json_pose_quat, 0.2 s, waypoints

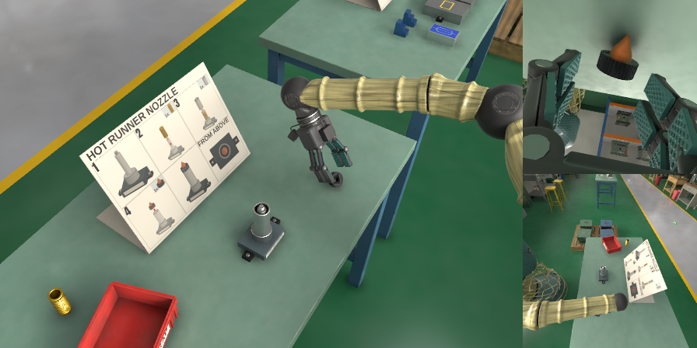R 641 -674 59, -54 28 -79, -46 -89 0, 66. Camera 591 240 1067, 18 -63 -75, -96 -27 0
{"arm": {"position": [0.641, -0.674, 0.059], "rotation": [0.076, -0.919, 0.226, 0.315], "gripper": 0.066}}

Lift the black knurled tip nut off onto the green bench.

{"arm": {"position": [0.641, -0.676, 0.036], "rotation": [0.074, -0.919, 0.225, 0.316]}}
